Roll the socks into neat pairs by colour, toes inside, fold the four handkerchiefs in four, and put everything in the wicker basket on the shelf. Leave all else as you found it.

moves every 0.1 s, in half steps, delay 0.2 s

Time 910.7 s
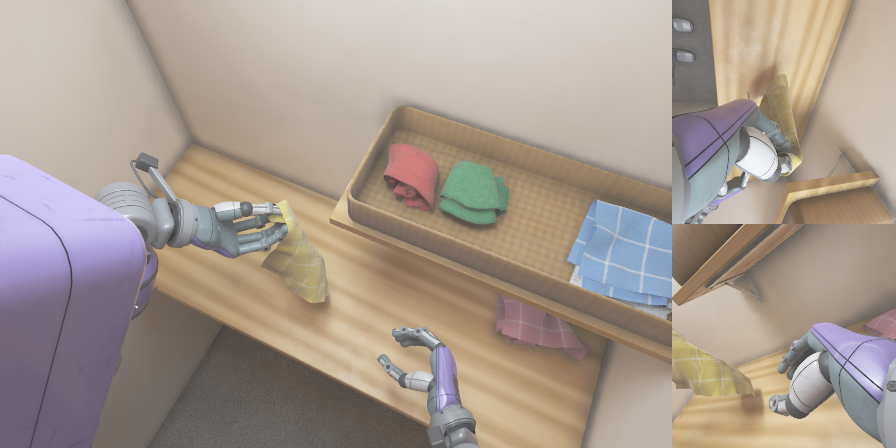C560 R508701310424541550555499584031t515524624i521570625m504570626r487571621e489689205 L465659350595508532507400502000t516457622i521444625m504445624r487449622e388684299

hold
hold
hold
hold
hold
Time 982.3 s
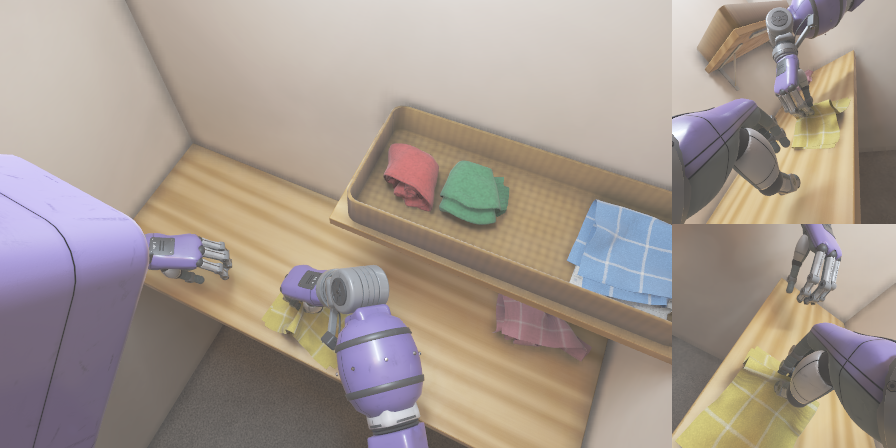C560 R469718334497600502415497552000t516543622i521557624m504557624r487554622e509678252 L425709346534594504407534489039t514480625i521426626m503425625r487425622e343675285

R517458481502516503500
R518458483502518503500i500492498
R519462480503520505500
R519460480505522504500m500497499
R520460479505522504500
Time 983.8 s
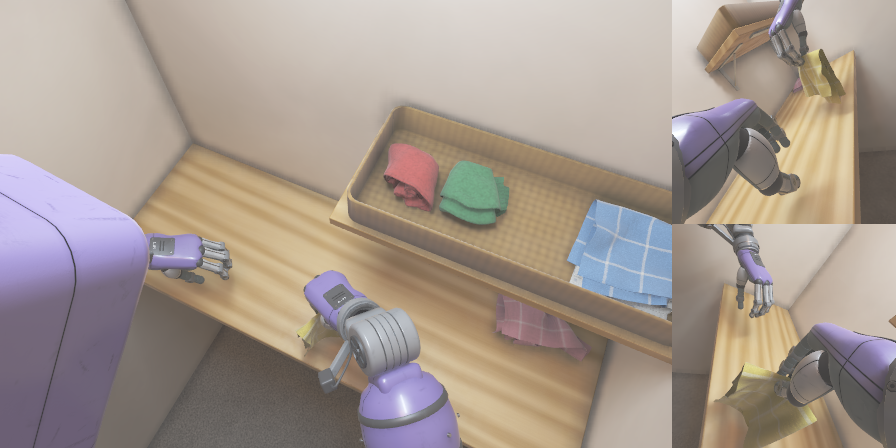C560 R480693322492599512444486582000t515542623i520556625m504556625r487552622e518679234 L425709346534594504407534489039t514480625i521426626m503425625r487425622e343675285

Rr500499500
Rt501512495
Rm500495498
Ri499490496
hold
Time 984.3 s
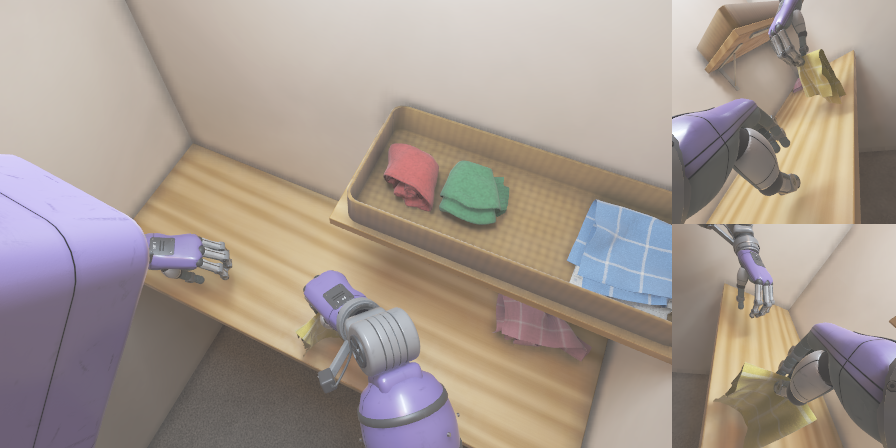C560 R480693322492599512444486582000t516543623i521557625m504556625r487551622e518679234 L425709346534594504407534489039t514480625i521426626m503425625r487425622e343675285

hold
hold
hold
hold
hold
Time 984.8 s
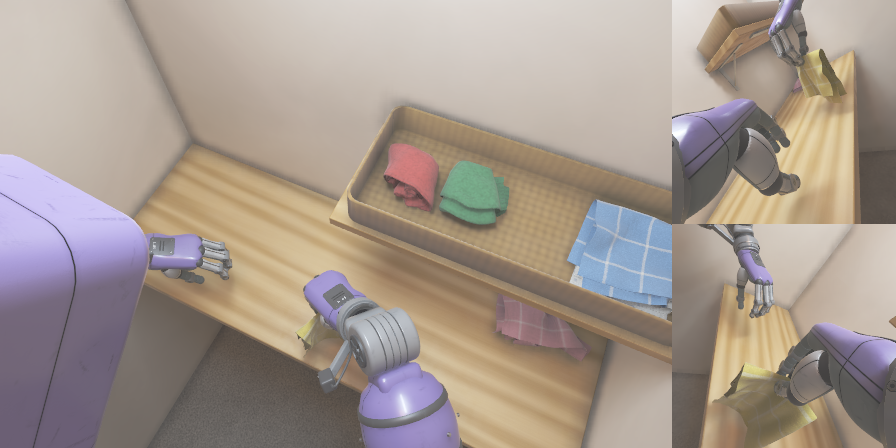C560 R480693322492599512444486582000t516542623i521556625m504555625r487551622e518679234 L425709346534594504407534489039t514480625i521426626m503425625r487425622e343675285

hold
hold
hold
hold
hold
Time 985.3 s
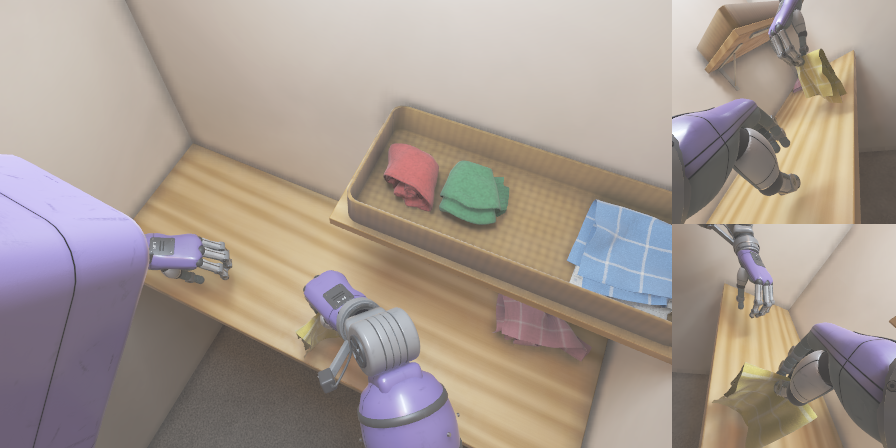C560 R480693322492599512444486582000t516542623i521556625m504555625r487551622e518679234 L425709346534594504407534489039t514480625i521426626m503425625r487425622e343675285

hold
Re487506501
Re465520503
Re446530505
Re439532509
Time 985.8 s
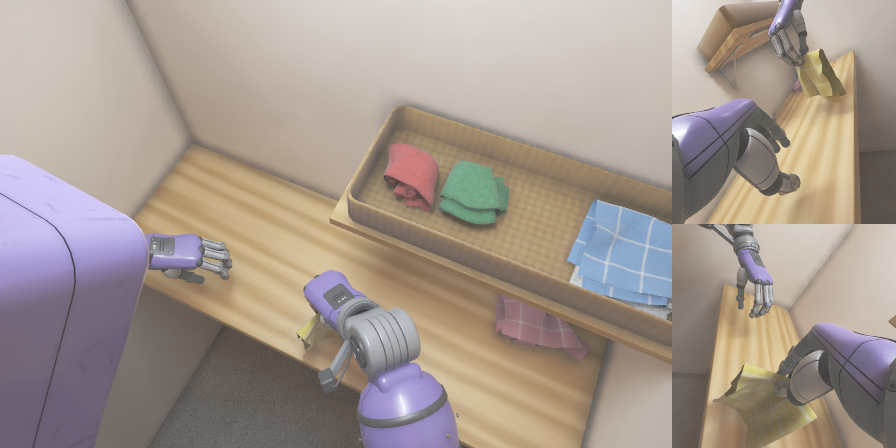C560 R480693322492599512444486582000t516542623i521556625m504555625r487551622e515681234 L425709346534594504407534490039t514480625i521426626m503425625r487425622e343675285

Re441526510
hold
hold
hold
hold
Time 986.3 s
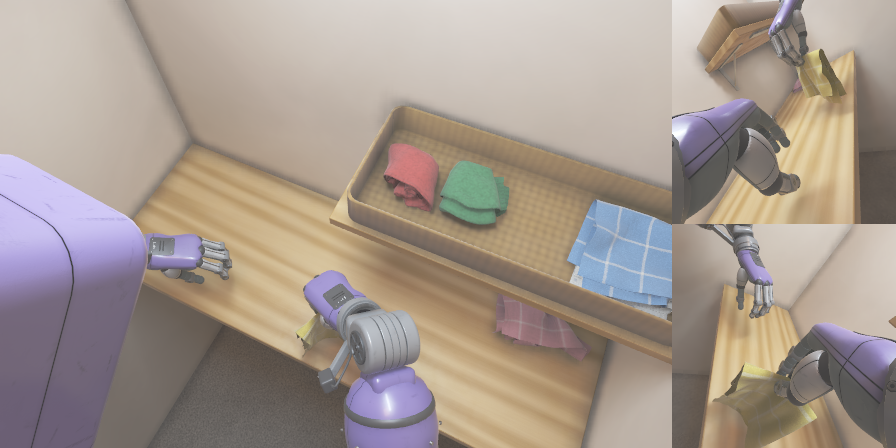C560 R480693322492599512444486582000t516542623i521556625m504555625r487551622e504686235 L425709346534594504407534489039t514480625i521426626m503425625r487425622e343675285

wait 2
R525484488506510503500e500504479
R551466476513522507500e503506457
R565456468517528506500e506504446
R563456469517526506500e506502449 L500498500
R564458471516526507500e502500451
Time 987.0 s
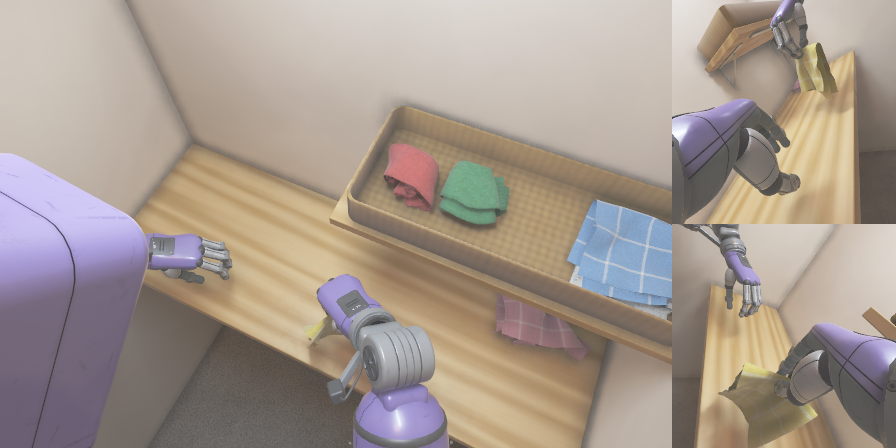C560 R488687318490597520455478586000t516542623i521556625m504555625r487551622e505686228 L425709346534594504407534489039t514480625i521426626m503425625r487425622e343675285

R564458471517528509500e499500453
R564458471516528507500e496500456
R561458470515526506500e497502465
R563442474514528504500
R565432477510530501500
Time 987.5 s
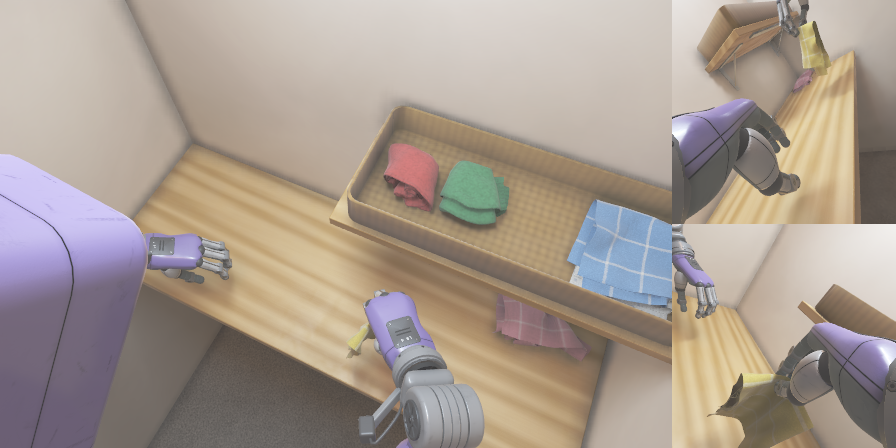C560 R503677312491593535475464590000t516543623i521556625m504555625r487551622e505686219 L425709346534594504407534489039t514480625i521426626m503425625r487425622e343675285

R563424478507530501500
R563426478504532500500
R563424478506532499500e535482526
R560424480506530499500
R546420488507524501500
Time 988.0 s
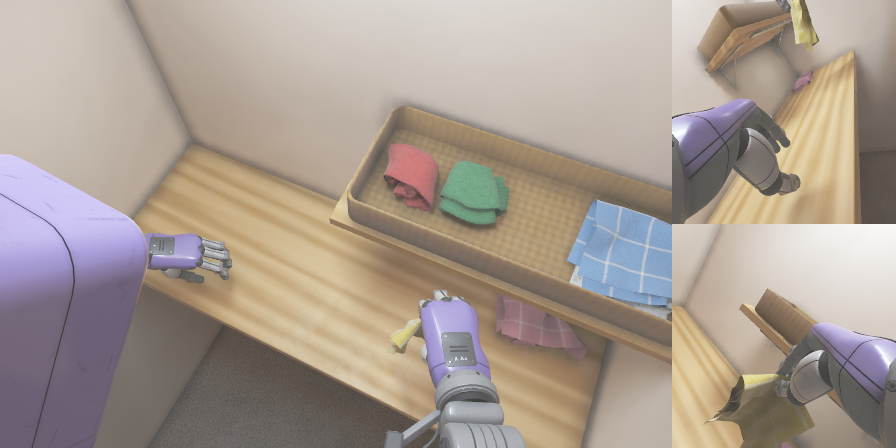C560 R521657306501590544503456590000t515543623i521556625m504555625r487551622e512683220 L425709346534594504407534489039t514480625i521426626m503425625r487425622e343675285

R529418498504518500500
R520414503504514500500
R517414502503512498500
R517416502503512498500
R520416503506514499500e563430526
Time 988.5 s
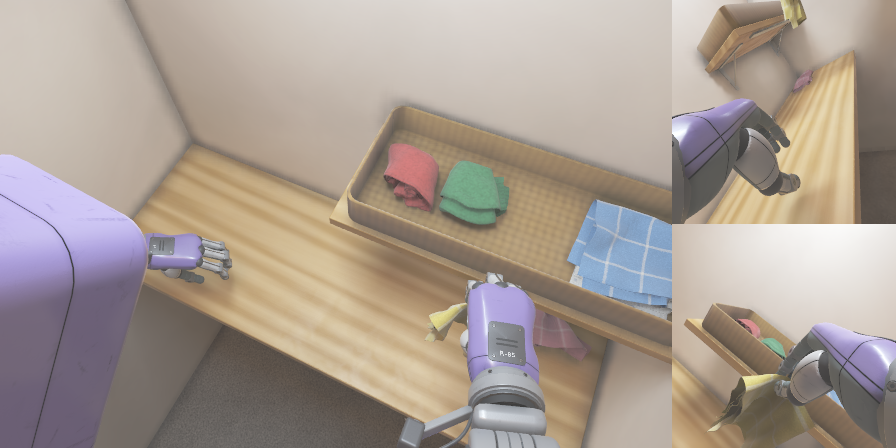C560 R530636305509588547517452586000t515543623i521556625m504555625r487551622e526672231 L425709346534594504407534489039t514480625i521426626m503425625r487425622e343675285

R524424510508514498500e553434516
R530432513510514497500
R532436516510514497500
R533436518510514497500
R533434518510514497500
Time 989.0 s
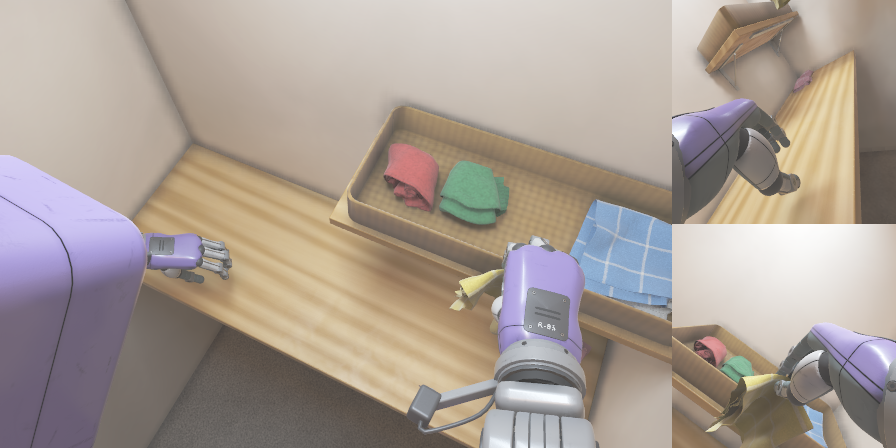C560 R536618307516585550526447581000t515543623i521556625m504555625r487551622e537659236 L425708346534594504407534490039t514480625i521426626m503425625r487425622e343675285

R534438520510514497500
R535460533503510498500
R535480549498508501500
R536490560497506502500
R536492560495504503500
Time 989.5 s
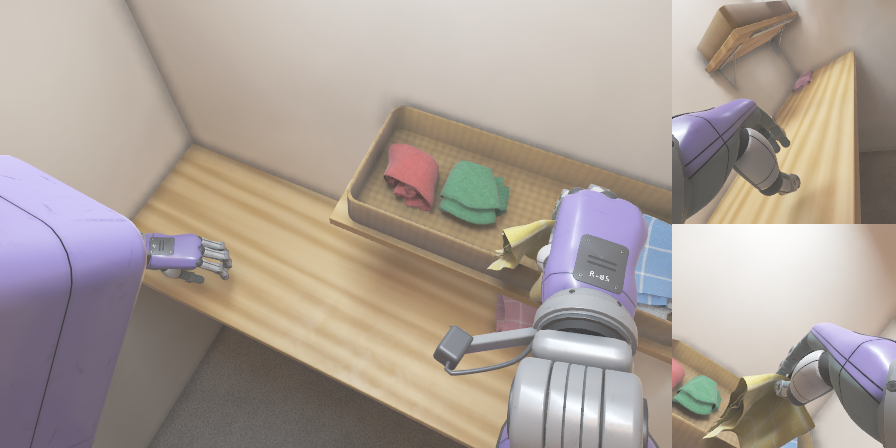C560 R545605313523582553533443575000t515543623i521556625m504556625r487551622e542647243 L425709346534594504407534489039t514480625i521426626m503425625r487425622e343675285

R536492560495504503500
R536494560495504503500
R536502567492502502500
R534512573487500505500
R531516576485500506500
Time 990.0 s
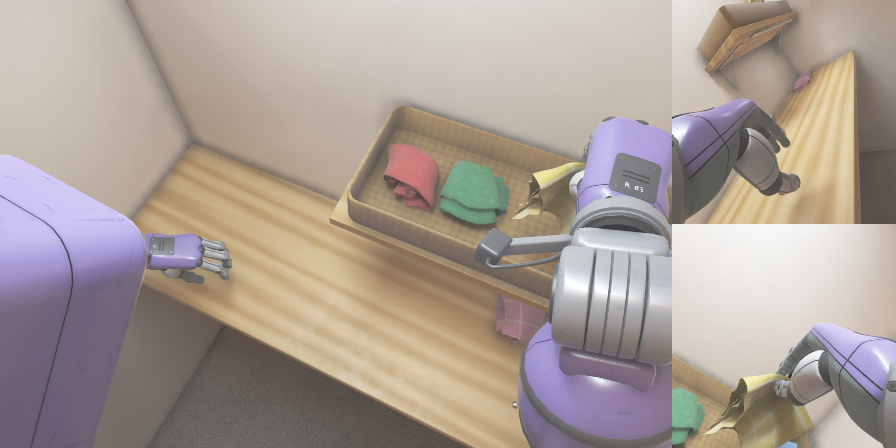C560 R555603330522586546538449577000t515543623i521556625m504556625r487551622e542639253 L425709346534594504407534489039t514480625i521426626m503425625r487425622e343675285

R531520572486500508500
R523530558486500508500
R515544540486500508500
R513550532487500505500
R513548527487500505500
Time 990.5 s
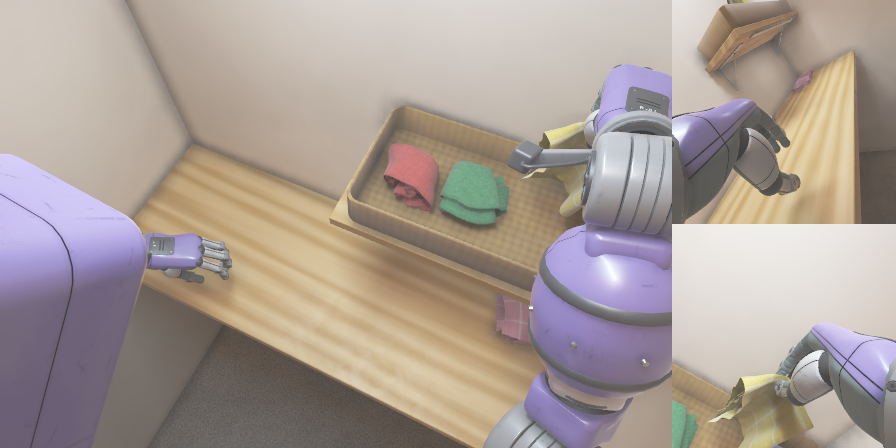C560 R561609345516592535541461583000t515543623i521556625m504555625r487551622e539633262 L425709346534594504407534489039t514480625i521426626m503425625r487425622e343675285

R508530518
R502512508497500502500
hold
hold
hold
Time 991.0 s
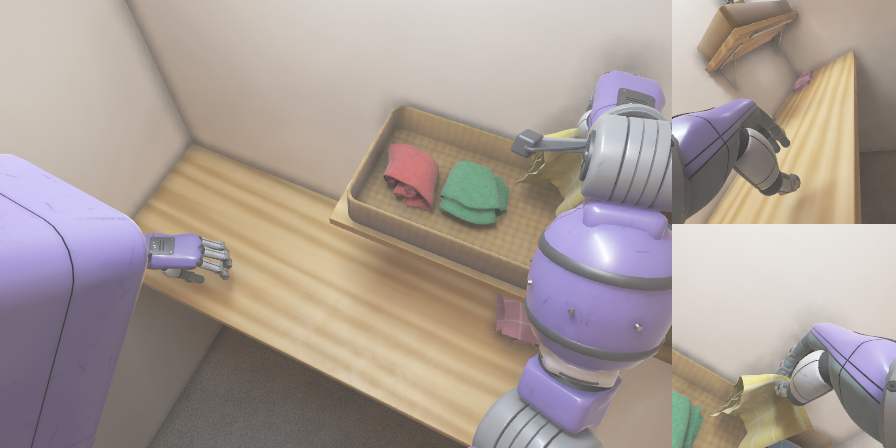C560 R563617349513595528542469585000t515543623i521556625m504555625r487551622e537633265 L425709346534594504407534489039t514480625i521426626m503425625r487425622e343675285

hold
hold
hold
hold
hold
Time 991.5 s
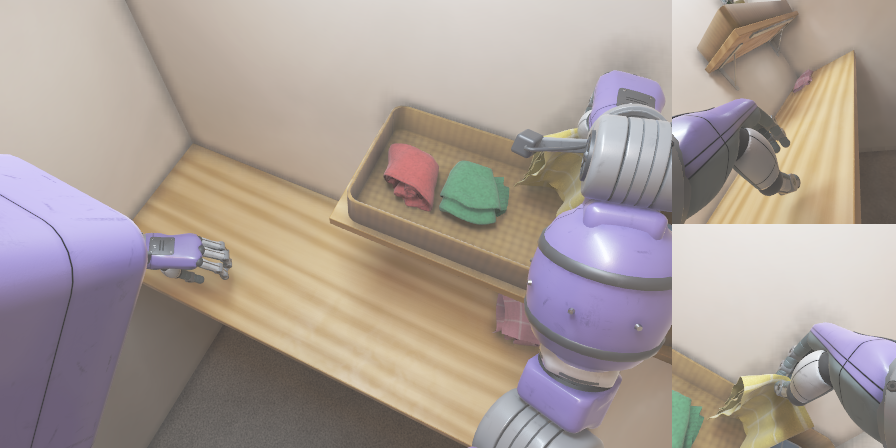C560 R563617349513595528542469585000t515543623i521556625m504555625r487551622e537632265 L425709346534594504407534489039t514480625i521426626m503425625r487425622e343675285

hold
hold
hold
hold
hold
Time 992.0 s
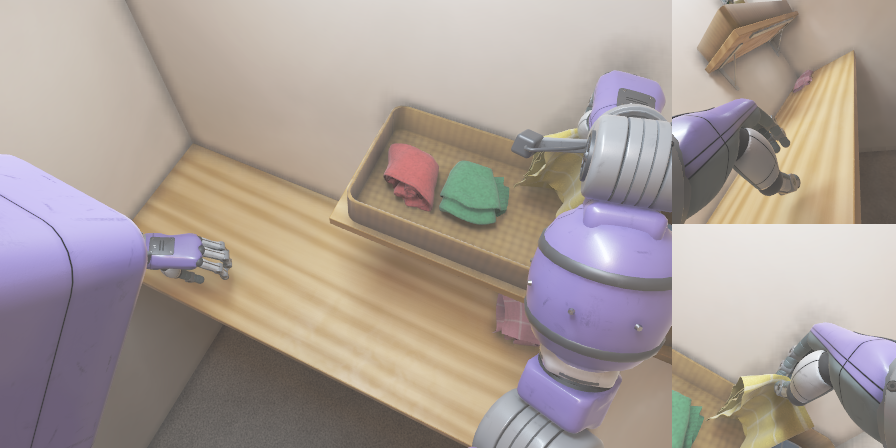C560 R563617349513595528542469585000t515543623i521556625m504555625r487551622e537632265 L425709346534594504407534489039t514480625i521426626m503425625r487425622e343675285

hold
hold
hold
R505506497497496502500
R510514494493492504500
R514518492491488505500
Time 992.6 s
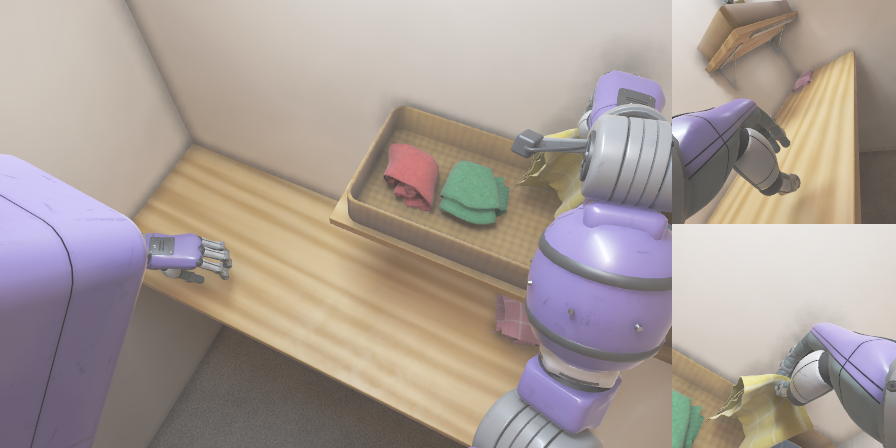C560 R563617349513595528542469585000t515543623i521556625m504555625r487551622e537632265 L425709346534594504407534489039t514480625i521426626m503425625r487425622e343675285

R511520491491488505500
R503520489492492502500
R491522484492496502500
R485522481492498502500
R485522481493498504500
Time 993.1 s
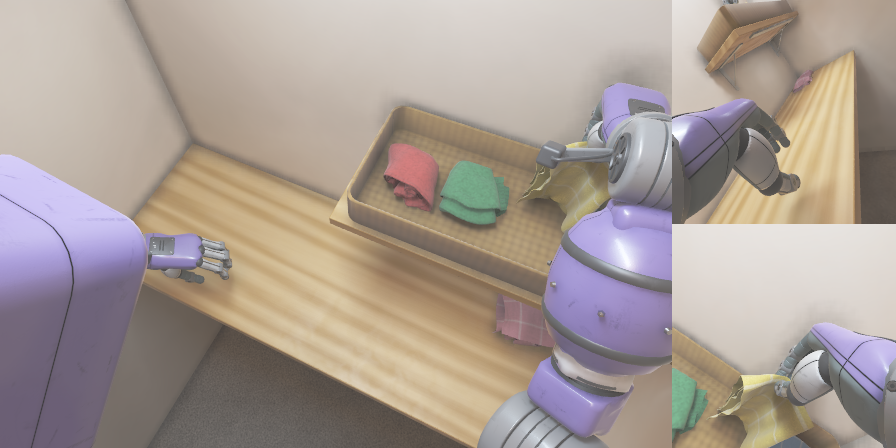C560 R565622347508597522535477591000t515543623i521556625m504555625r487551622e538633263 L425709346534594504407534489039t514480625i521426626m503425625r487425622e343675285

R485526481493500504500
R482530480492502502500
R481532479492502502500
R484530479495502503500
R489520485497502502500
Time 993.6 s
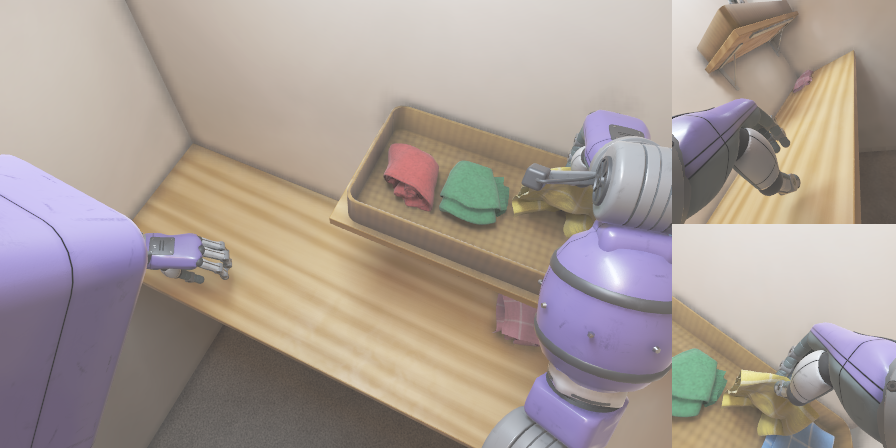C560 R561628342506599516535483592000t515543623i521556625m504555625r487551622e539636261 L425709346534594504407534489039t514480625i521426626m503425625r487425622e343675285

hold
hold
hold
hold
hold
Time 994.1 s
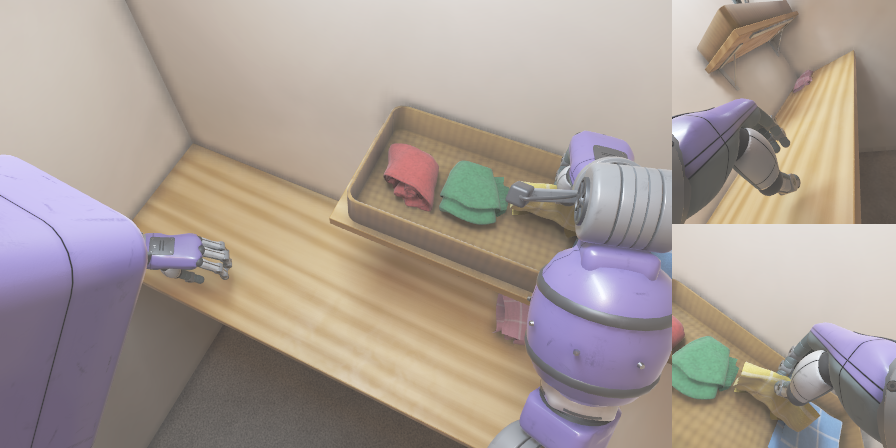C560 R559632339505599513537486592000t515543623i521556625m504555625r487551622e539640259 L425709346534594504407534489039t514480625i521426626m503425625r487425622e343675285

hold
R494500490
R488500479503504498500
R484500472
R483502470503506498500
R483504470504506500500
R483510470504506500500
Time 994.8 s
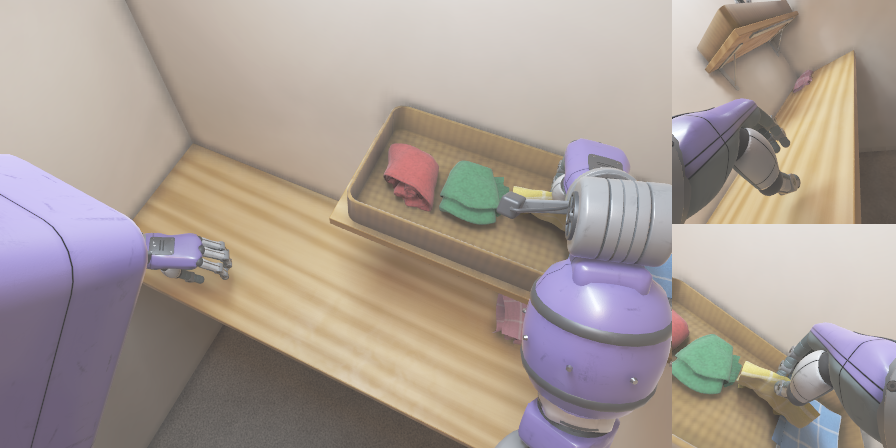C560 R556632335506599515538484591000t515543623i521556625m504555625r487551622e539643255 L425709346534594504407534489039t514480625i521426626m503425625r487425622e343675285

R483512470503506498500
R484512472503506498500
R489508481
hold
R500500500500500500500
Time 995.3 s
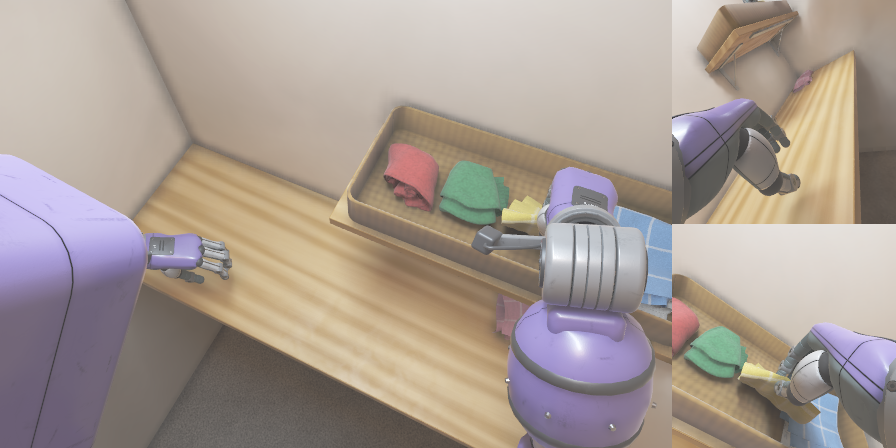C560 R552634328509598519543479588000t515543623i521556625m504555625r487551622e540649249 L425709346534594504407534489039t514480625i521426626m503425625r487425622e343675285

hold
hold
R497506495
R493514488
R493518483
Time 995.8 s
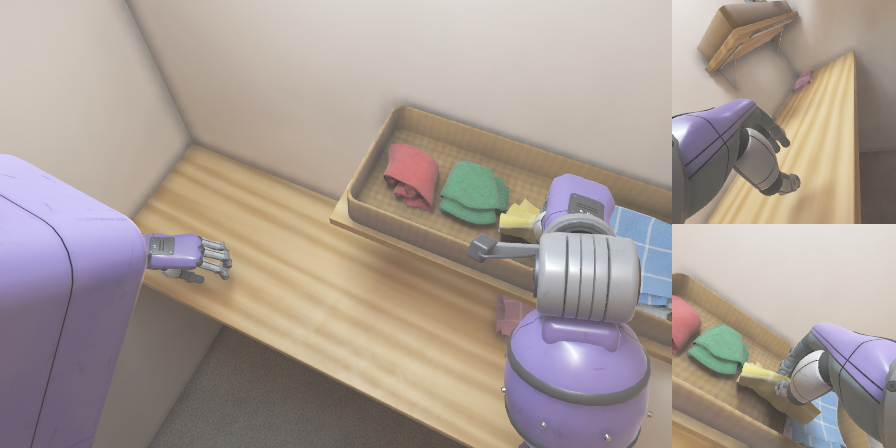C560 R552634327509598519543479588000t515543623i521556625m504555625r487551622e540649249 L425709346534594504407534489039t514480625i521426626m503425625r487425622e343675285

R494520485
R496520489498500501500
R499522494497500502500
R500524496495500503500
R498524497
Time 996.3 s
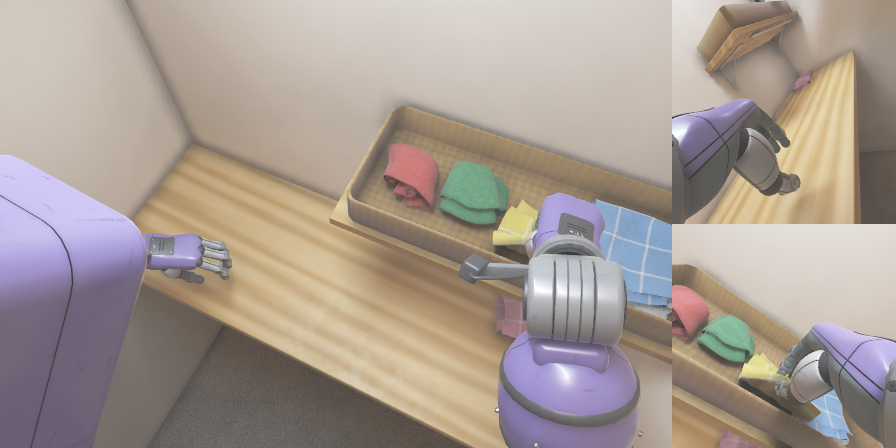C560 R550639324508598518543480588000t515543623i521556625m504555625r487551622e539652245 L425709346534594504407534489039t514480625i521426626m503425625r487425622e343675285

R499514498497500502500
R500504500
R500502500
hold
R500502500
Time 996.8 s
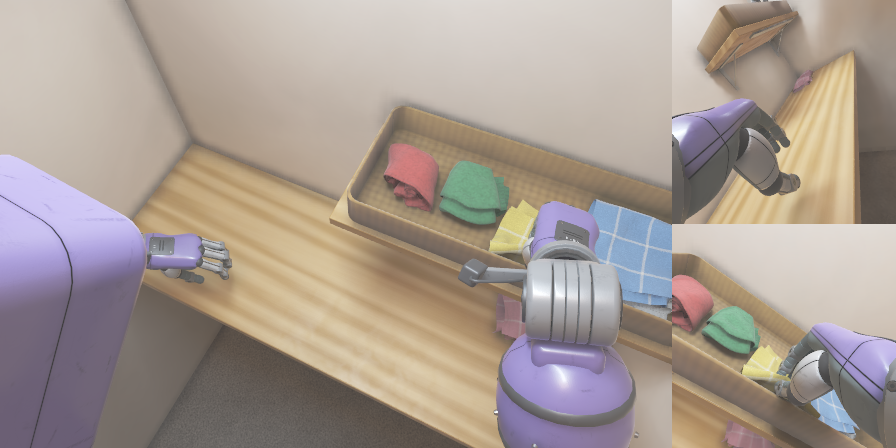C560 R550643323507599515543483589000t515543623i521556625m504556625r487551622e539654243 L425709346534594504407534489039t514480625i521426626m503425625r487425622e343675285

R501508502
R500516504
R500522504
R502522503
R501522502
R501522502
R501524502498500501500
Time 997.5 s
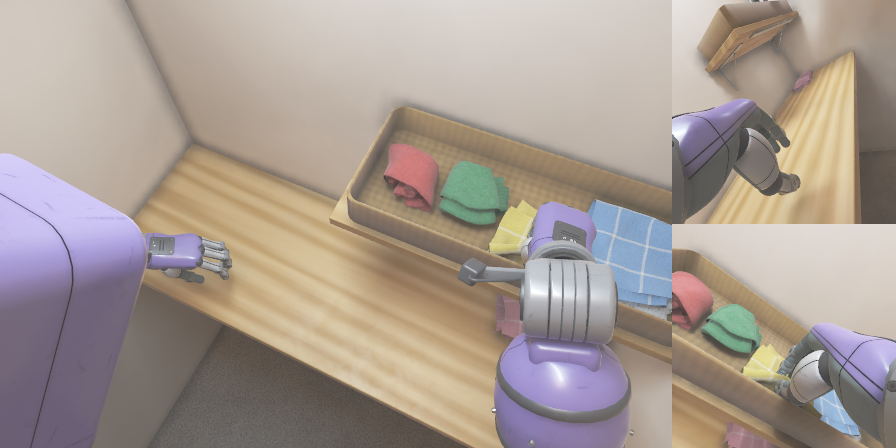C560 R551645325507599515543483588000t515543623i521557625m504556625r487551622e538655243 L425709346534594504407534489039t514480625i521426626m503425625r487425622e343675285

R501524502t501512495r500499500
R500520500
R499512498
hold
hold
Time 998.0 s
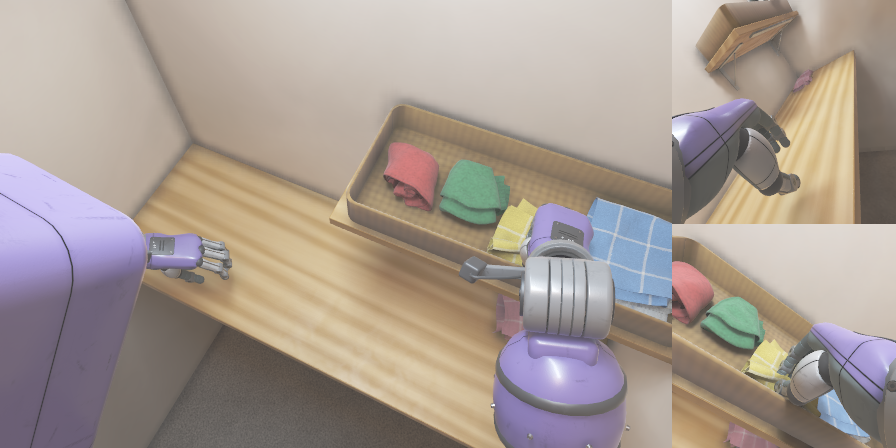C560 R551648326506599514544485589000t515543623i521557625m504556625r487550622e538655243 L425709346534594504407534489039t514480625i521426626m503425625r487425622e343675285

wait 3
R498502497497500499500
R498492497494500501500
R498484497493500504500
R499480498493500504500
R498480497493500504500
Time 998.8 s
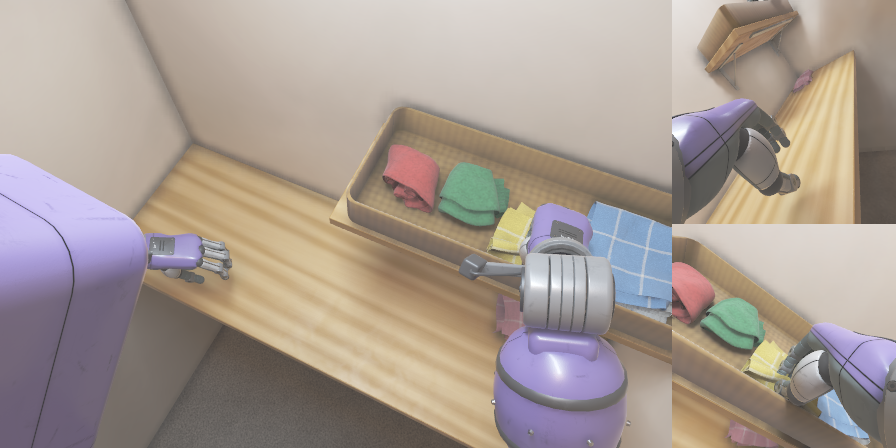C560 R551647325505599511544488589000t515543623i521557625m504556625r487550622e538653245 L425709346534594504407534489039t514480625i521426626m503425625r487425622e343675285

R500482496492500502500
R499488498495500503500t501508497i500492497m500497498r500502500
R499494503497498502500t500499500i500498499m500500499r500506500
R502498503t500492501i500502500m500503500r500509500
R503498505498500501500t499491501m500503500
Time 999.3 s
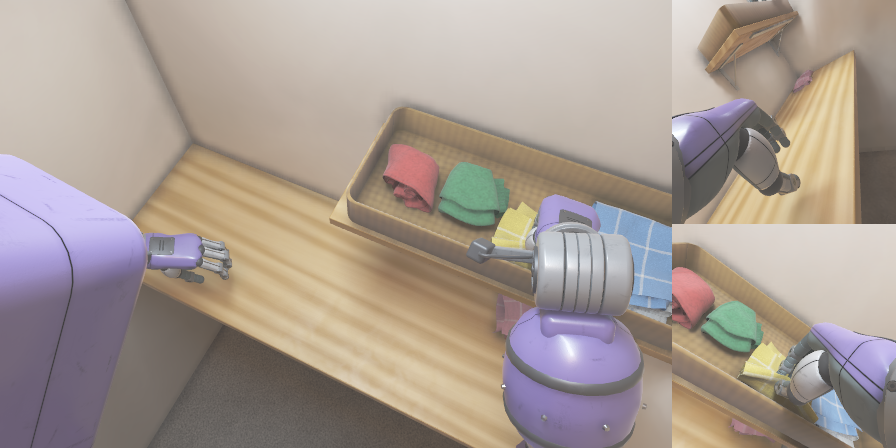C560 R551643324502600505544495590000t516543623i521557625m504556625r487551622e539650249 L425708346534594504407534490039t514480625i521426626m503425625r487425622e343675285

R503500505t499489502i500506501m500506501r500507500
R501498506t500495501i500503500m500503500r500503500
R502494503t500496500i500504500m500504500r500504500
R502488503i500502500m500502500
R502486503t500497500i500503500m500504500r500504500
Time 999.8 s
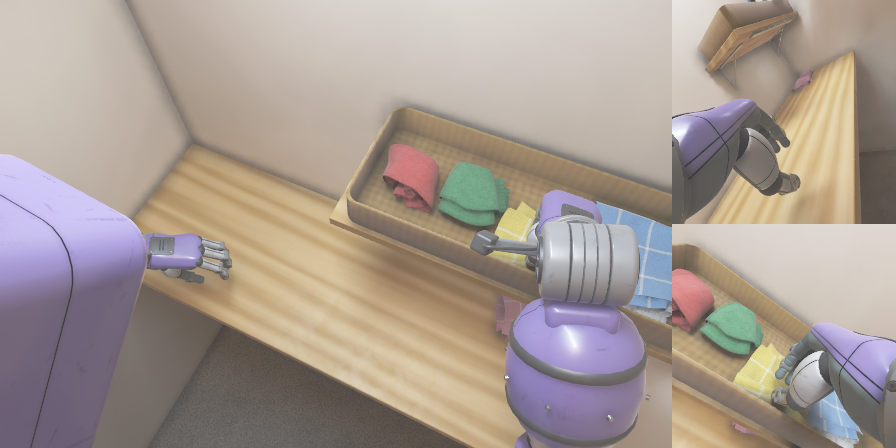C560 R551643326501600504544496590014t515532625i521561625m504561625r487561622e539648250 L425709346534594504407534489039t514480625i521426626m503425625r487425622e343675285

R502484503i500502500e507482505
R502478503502500499500e513476499
R503468505503500498500e513474499
R503464505505500497500
R503466505507500496500
